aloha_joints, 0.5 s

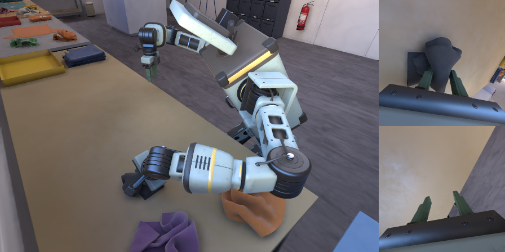R joints 134 45 -79 113 103 -103 -84, 469 -200 134, 1 0 -100, -45 -89 -1, 54. L joints 128 80 -96 102 -65 58 47, 535 376 43, 32 -52 -79, 42 -67 61, 39. Torso joints 282. Base. Camera 461 872 626, -14 -78 -61, -98 17 0
[2.242, 1.390, -1.671, 1.785, -1.138, 1.019, 0.822, 0.36, 2.343, 0.791, -1.382, 1.964, 1.789, -1.801, -1.461, 0.49, 0.282, 0.000, 0.000, 0.000]

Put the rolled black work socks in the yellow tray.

[2.333, 1.276, -1.674, 1.771, -1.354, 1.332, 1.037, 0.48, 2.343, 0.791, -1.382, 1.965, 1.790, -1.801, -1.460, 0.49, 0.282, 0.000, 0.000, 0.000]
